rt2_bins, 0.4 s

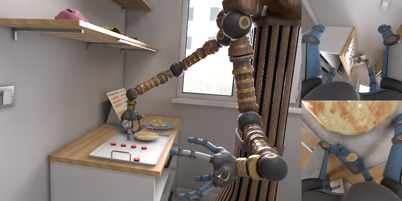R 675 -194 4, 0 0 -100, 98 22 0, 30, tips 0 -25 162, 141 0 161, 0 25 162, -141 0 161. L 239 561 143, 92 -31 -25, 39 62 68, 195, tips 0 110 179, 110 0 179, 0 -110 179, -110 0 179. Base. Camera 213 1417 512, 20 -97 -16, -98 -21 5

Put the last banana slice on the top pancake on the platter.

0 128 128 130 128 128 128 219 128 128 128 124 128 131 128 128 128 132 128 131 128 128 128 128 128 128 0 128 128 128 128 128 128 128 128 128 128 128 128 128 128 128
